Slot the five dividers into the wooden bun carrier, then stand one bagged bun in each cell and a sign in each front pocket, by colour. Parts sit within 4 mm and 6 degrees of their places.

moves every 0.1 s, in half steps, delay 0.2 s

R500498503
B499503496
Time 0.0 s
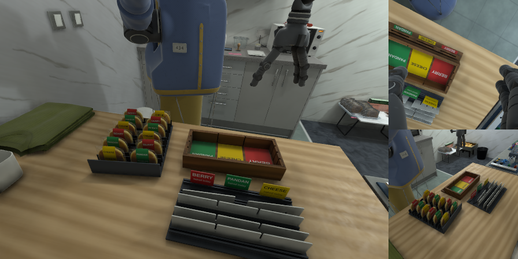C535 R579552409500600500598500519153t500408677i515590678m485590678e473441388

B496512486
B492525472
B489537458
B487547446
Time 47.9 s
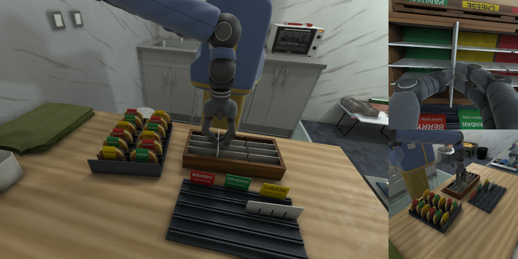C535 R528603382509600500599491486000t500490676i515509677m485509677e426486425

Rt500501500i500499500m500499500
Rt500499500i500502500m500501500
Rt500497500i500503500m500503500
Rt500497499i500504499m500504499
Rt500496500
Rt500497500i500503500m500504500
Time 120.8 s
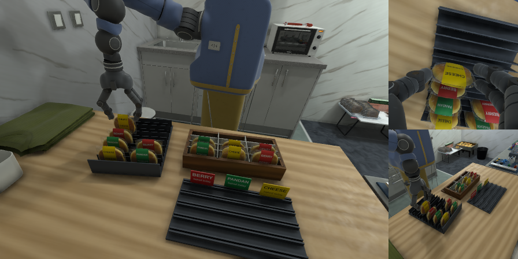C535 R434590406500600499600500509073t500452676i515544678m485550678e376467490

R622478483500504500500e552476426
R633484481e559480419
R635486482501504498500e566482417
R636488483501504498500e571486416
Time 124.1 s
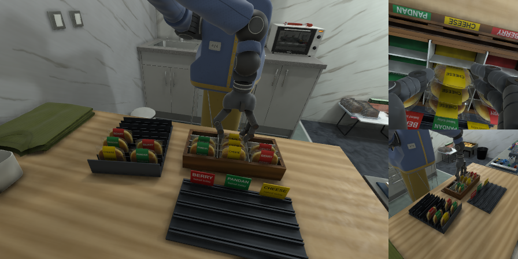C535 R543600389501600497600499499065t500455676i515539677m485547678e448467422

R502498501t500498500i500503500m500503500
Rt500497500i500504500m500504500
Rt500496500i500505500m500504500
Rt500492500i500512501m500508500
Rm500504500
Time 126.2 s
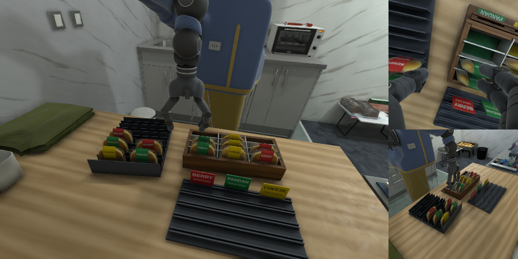C535 R494588383502600498599498510086t500446676i515553678m485554678e415459445

R387508484500494503500e450512540
R418518489e465518522
R451524493500498503500e481518506
R481518496
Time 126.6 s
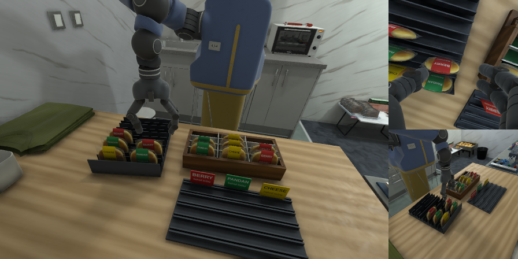C535 R466590379501600500599499515086t500446676i515553678m485554678e401462457

R497506500
hold
hold
R503516502
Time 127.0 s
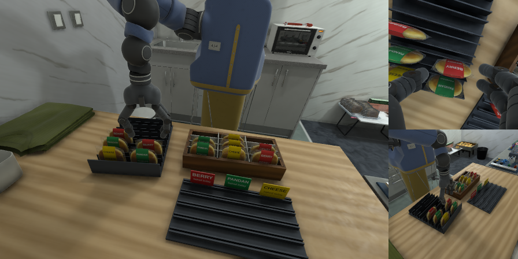C535 R464593378500600500599500515086t500446676i515553678m485554678e400463457

R503534502
R503542502
R504532501
R504518501
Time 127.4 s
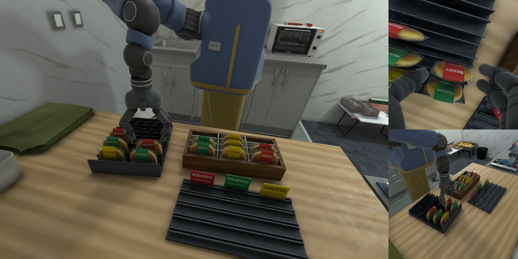C535 R464599378500600500599500515086t500446676i515553678m485554678e400467455

hold
hold
hold
Rt500509500i500491500m500492499
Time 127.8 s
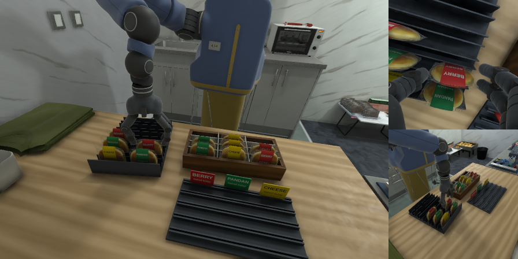C535 R464601378500600500599500515086t500446676i515553678m485554678e400468454

Rt500512500i500488500m500488499
Rt500512500i500488500m500488500
Rt500501500i500501500m500498500
Rt500503500i500503500m500496500
Rt500503499i500503500m500495499
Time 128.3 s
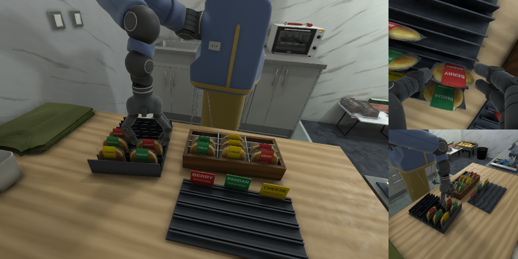C535 R464601378500600500599500515073t500451677i515542678m485551678e400468454

R502486501t500506499i500498500m500493499
R503466502e500482510
R510442502500502500500e505470513
R522426503i500498500m500493500e514462512
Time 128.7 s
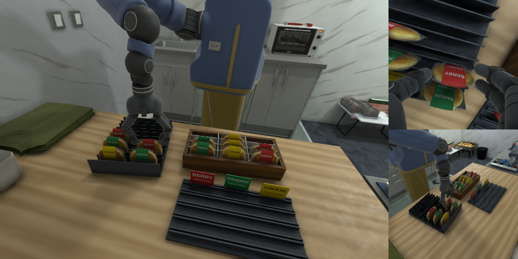C535 R464600378500600500599500515074t500451676i515545678m485550678e400467455

R539422503500502500500e520462507
R558428504500504500500t500505500e529464496
R580438505e540468484
R600448507500504500500e551474472
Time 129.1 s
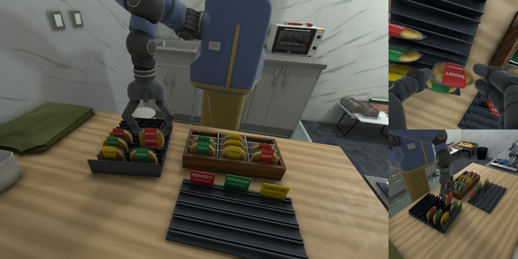C535 R468587379500600499599500514072t500452676i515543678m485550678e402460457

R616456508500506500500e561478462
R625466510t500505500i500499500m500492500e565484455
R627476511501506498500e569492451
R627482511501506498500e572496450
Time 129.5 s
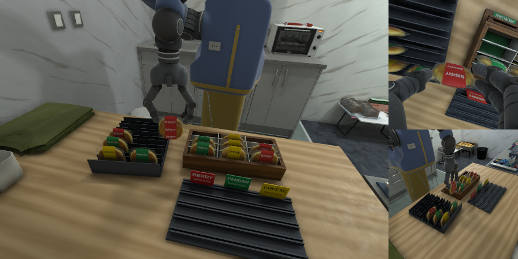C535 R490575380500600499599500510071t500453677i515543678m485550678e417452450

R627484511501506498500e576496451
R628486509500506500500e580496451
R630486510500506500500e584498454
R630486510500506500500t500506499i500499500m500493499e586500458
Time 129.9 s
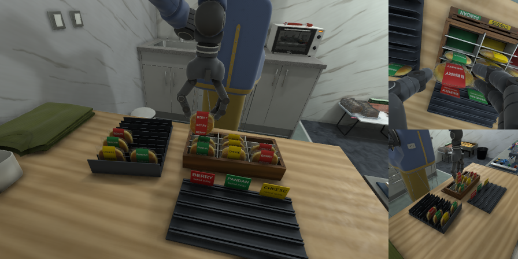C535 R517572382500600500600500506070t500453677i515542678m485549679e433450440

R628488509500506497500e586504460
R628496509500506497500e589508460
R622506510e590514458
R615518510500504500500e588522459
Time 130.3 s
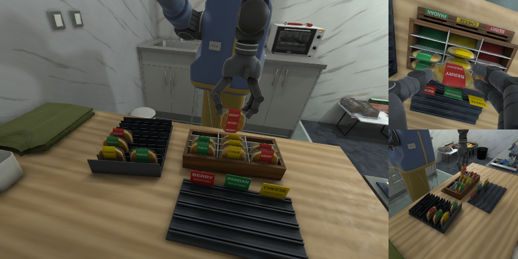C535 R543570383500600500600500501069t500454677i515542678m485548678e453449431

R596534509t500506499i500498499m500492499e575530462
R575548508498504499500e558538465
R548552504e536540469
R527552504e518540474
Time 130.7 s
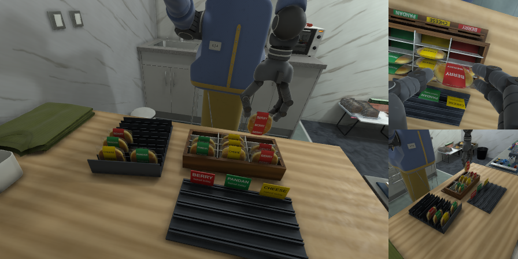C535 R564574385500600500600500499068t500454677i515541678m485548678e467452425

R512540504m500491499e507530483
hold
hold
hold
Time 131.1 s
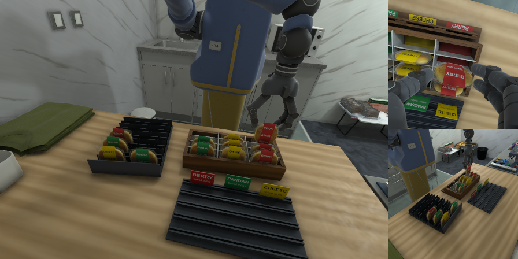C535 R571585385500600500600500498066t500455676i515540677m485548678e474459419

hold
R500500500
hold
R500500500
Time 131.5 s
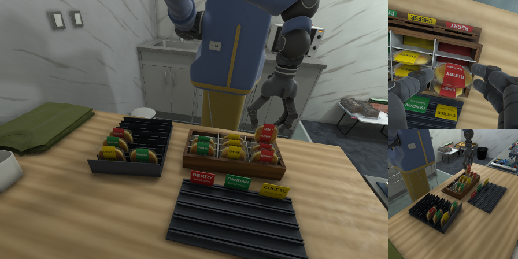C535 R571585385500600499600500498066t500455676i515540677m485547678e473459419

hold
hold
hold
R502518504
R501538506498498499500
